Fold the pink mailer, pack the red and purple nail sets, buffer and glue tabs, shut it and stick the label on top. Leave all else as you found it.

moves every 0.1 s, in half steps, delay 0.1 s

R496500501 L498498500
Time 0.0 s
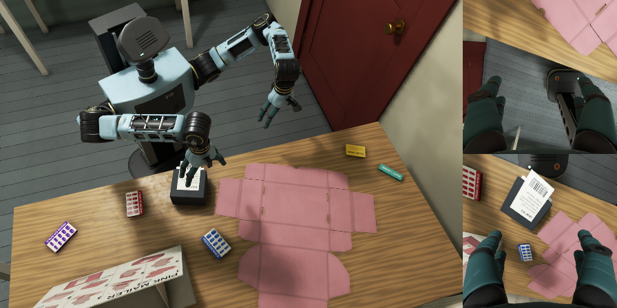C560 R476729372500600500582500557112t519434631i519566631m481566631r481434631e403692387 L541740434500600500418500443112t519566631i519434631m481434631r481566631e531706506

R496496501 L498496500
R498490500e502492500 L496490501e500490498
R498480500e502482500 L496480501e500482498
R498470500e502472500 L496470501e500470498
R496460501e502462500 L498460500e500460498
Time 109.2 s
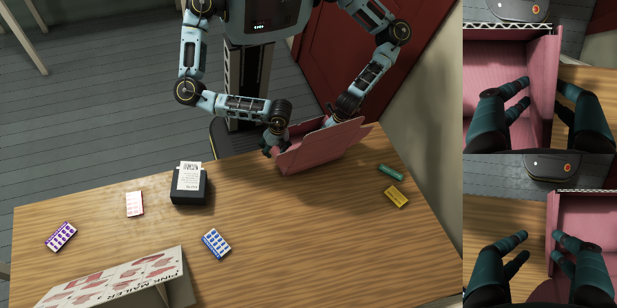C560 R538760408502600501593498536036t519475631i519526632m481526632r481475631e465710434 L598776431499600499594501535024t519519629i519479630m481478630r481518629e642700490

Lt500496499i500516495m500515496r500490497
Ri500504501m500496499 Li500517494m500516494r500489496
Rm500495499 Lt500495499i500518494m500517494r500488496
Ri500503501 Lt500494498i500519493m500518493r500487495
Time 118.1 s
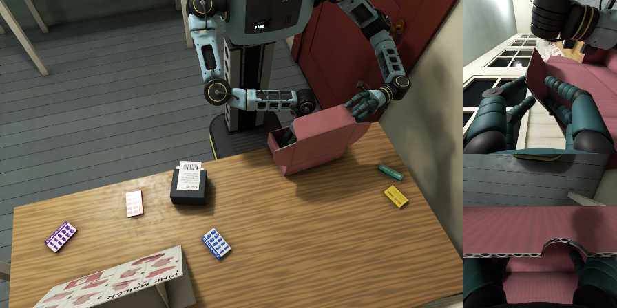C560 R567778425507598481594500534101t519442631i519558631m481558631r481443631e487718441 L598721420414498450501600493021t519515631i519478633m481485631r481517632e639716524

Ri500499501 L498534498422500471500i500518494
L498532498426500472500r500494498
Rt500503501 L498522498448500479500i500515494
hold
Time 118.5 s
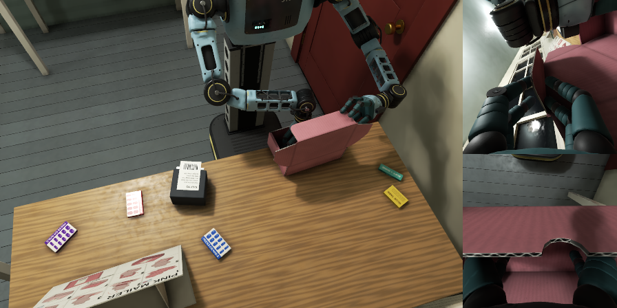C560 R567778425507598481594500534101t519442631i519559631m481558631r481443631e487718441 L597726420413490452517586452014t519515631i519485631m481485631r481515631e632724522

L500504500491502496500
L500500500500502500500
L500492500525502509500i500510496e517484504
L500484500551502519500i500509496e532472513
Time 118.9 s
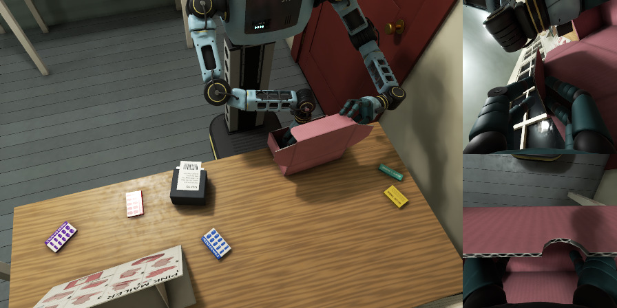C560 R567778425507598481594500534101t518442631i519559631m481558631r481443631e487718441 L597727420413490452519583447011t519515631i519488630m481485631r481515631e630726521

Ri500498500 L498476502569502525500e542462515
L498474502576500528500i500507497e544458515
L498474502578500529500i500505498r500496498e545454510
L500474500580500529500i500504498
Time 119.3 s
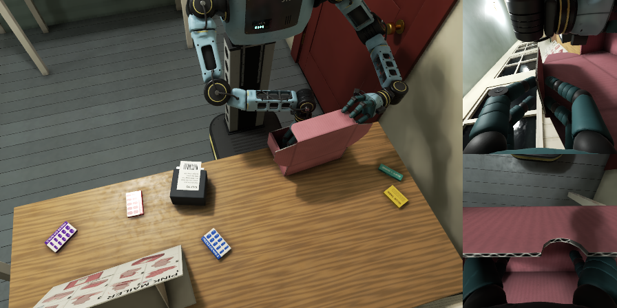C560 R567778425507598481594500534101t518442631i519558631m481558631r481443631e487718441 L597724420414497450506598483009t519515631i519490629m481485631r481514631e636721523

L501474496581500531500i500503499
L503476493580500529500i500502499r500498499
Ri500498501 L503476493578500529500i500501500
L512478497574500528500i500499500r500499500
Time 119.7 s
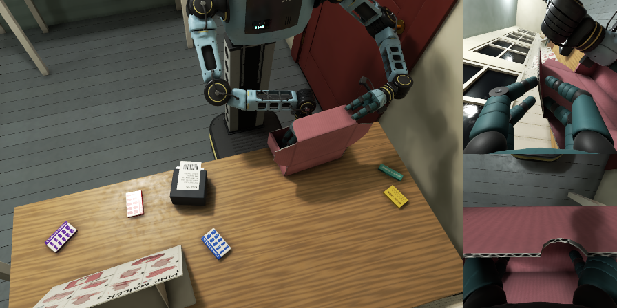C560 R567778425507598481594500534101t518442631i519558631m481558631r481443631e487718441 L598720419413506451489595530008t519515631i519491629m481485631r481513630e643712523

L545482510556500522500i500498501
L587488523537500510500i500495502r500502501e513476511
R496510499506500501500 L624496521526496490500i500495502r500503501e515472511
R498512498513500503500 L638508510522494470500
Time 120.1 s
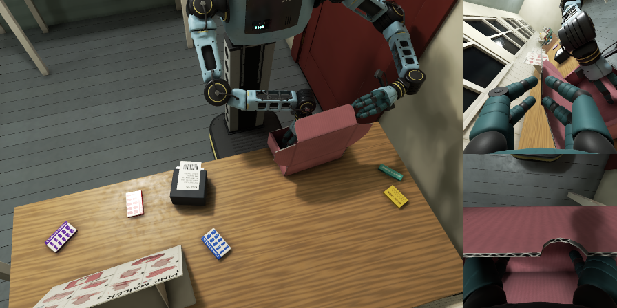C560 R567778425507598481594500534101t518442631i519558631m481558631r481443631e487718441 L607717421413512453479578558011t519515631i519488630m481485631r481513630e647706523

R497514497520500506500 L623530491511502450500
R497514497522500507500 L597554474498514439500
R497514497522500507500t501504500 L572574463487526431500i500499500
R498514498520500506500 L555586461480534429500
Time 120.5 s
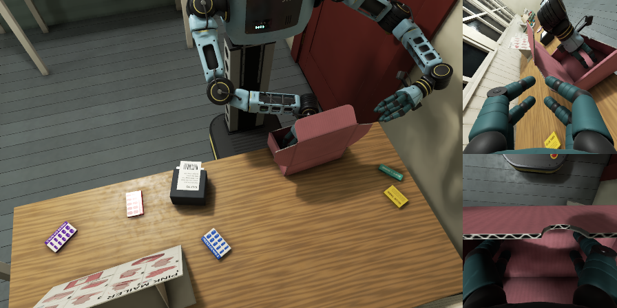C560 R567779424502600493594500534101t518442631i519559631m481558631r481443631e489717441 L628724419418537456502578562013t519515631i519486631m481485631r481515631e649702518

R496512501513500503500i500497501 L542594466472538430500
L528598471467538436500
L503594475467534446500
Rt500502501i500497501 L481580478472528459500
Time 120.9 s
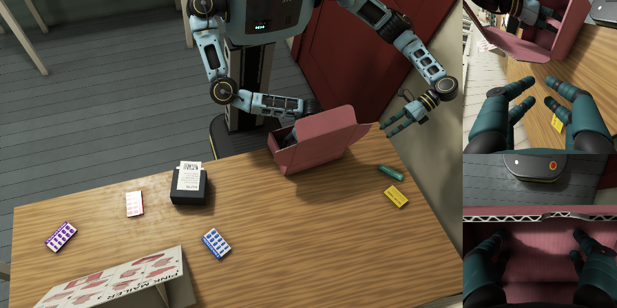C560 R567779424500600500594500534099t519443631i519558631m481558631r481442631e492716441 L635741414428560464543578544014t519515631i519485631m481485631r481515631e647703506

L476552485482518473500
Rt500501501
hold
hold
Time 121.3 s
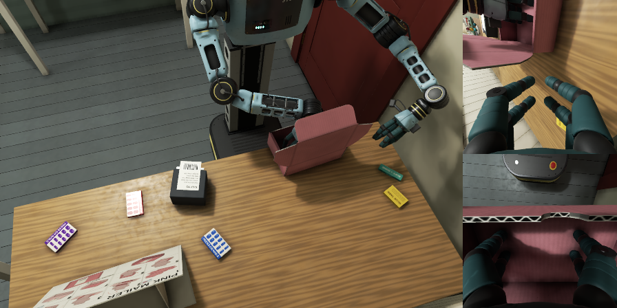C560 R567779424500600500594500534099t519443631i519558631m481558631r481442631e492716441 L633749411434566465558575531014t519515631i519485631m481485631r481515631e645706503

Ri500497501
Rt500500501m500501501
hold
L492500500
L463508490
L434516482
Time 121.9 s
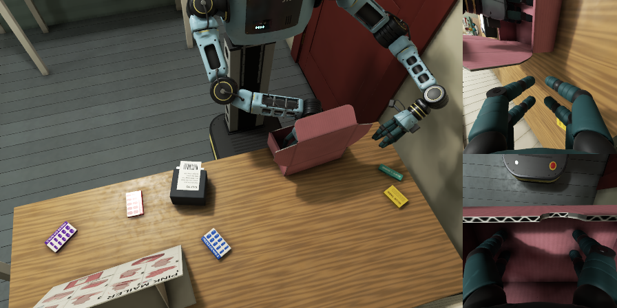C560 R567779424500600500594500534099t519443632i519558631m481558632r481442631e492716441 L632749411434567465559575531014t519515631i519485631m481485631r481515631e644706503

Rt500499500 L439516483
Ri500498500m500501499
Rm500501500r500502500
Rt500503500i500493501m500494501r500508501
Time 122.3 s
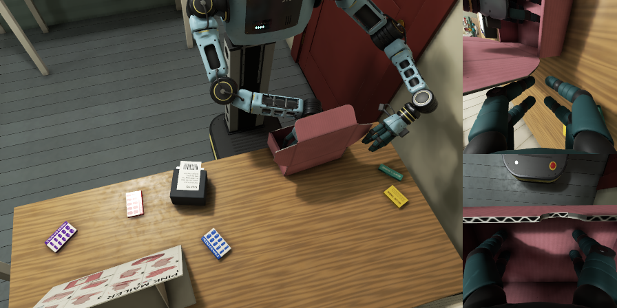C560 R567779424500600500594500534099t518443632i519557631m481558632r481442631e492716441 L624752409434567465559574531014t519515631i519485631m481485631r481515631e643709502

Rt500508501i500487502m500488502r500514502
Ri500486502m500487502
Rt500505501i500492502m500491502r500508502 L490498512e507494513
Rt500502501i500496501m500496501r500504501 L475498534e515492540
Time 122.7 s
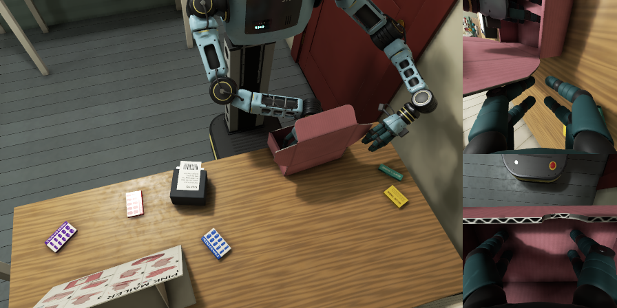C560 R567779424500600500594500534092t518445632i519553632m481554632r481446632e492716441 L623752409434567465559575531014t519515631i519485631m481485631r481515631e643709502

Rt500501500i500499500m500499500r500501500 L460500552500502500500
Rt501500500i500501500 L450500560500510500500
Ri500502500m500501500r500499500 L442500554500516502500
R496512501t500499500m500502500 L432500544500524502500
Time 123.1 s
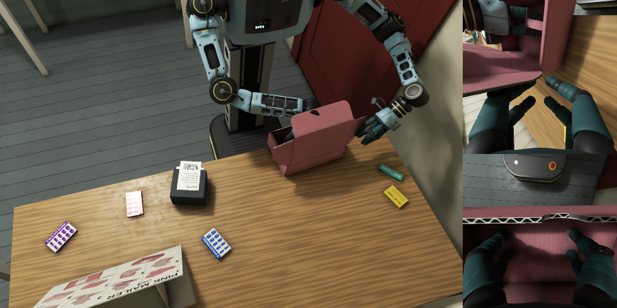C560 R567779424501600500594499534092t519444631i519553632m481553632r481446631e492716441 L618752417434567466560574530012t519515631i519487630m481485631r481515631e645707510

Ri500503500r500499500 L427500539500522502500i500497501
L426500543i500496501
Rt500499500m500502499r500498500 L428498537500502500500i500495502
L429498520500488500500
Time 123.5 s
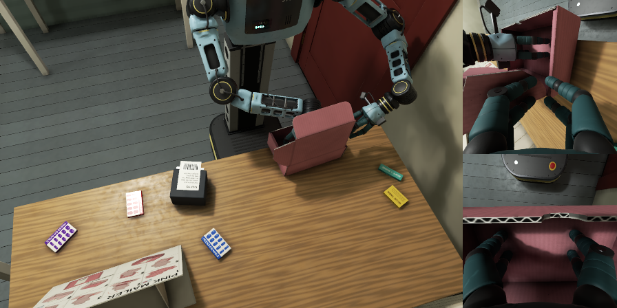C560 R567779424501600500594499534093t519444631i519553632m481554632r481446631e492716441 L606752424430567473562575523012t519515631i519487630m481487631r481515631e646708514

Ri500504499m500502499 L430500497500476500500
L435500474500466502500i500500499m500493502
Rm500501500 L447498457500458502500i500501499m500492502
L463498447500454500500m500492502
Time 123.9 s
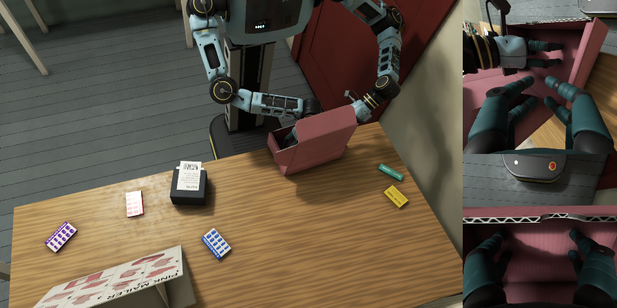C560 R567779424500600500594500535094t519443631i519553632m481556631r481445631e492716441 L595752423435567463558574533015t519515631i519484631m481489630r481515631e646708518

L479496453500462500500m500492502
L489496470m500493502
L497498486498490500500m500494502
Lm500496502
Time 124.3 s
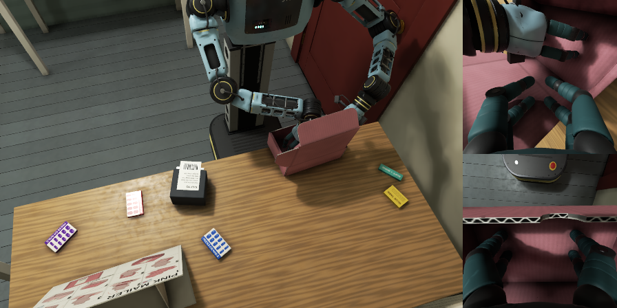C560 R567779424500600500594500534094t519444632i519554631m481556631r481445631e492716441 L591752416443567452551574544015t519515631i519485631m481483631r481515631e644710516

L504500507500506500500
L514500524500518500500
L523500538500528500500m500499501
L527500547500534500500m500501500
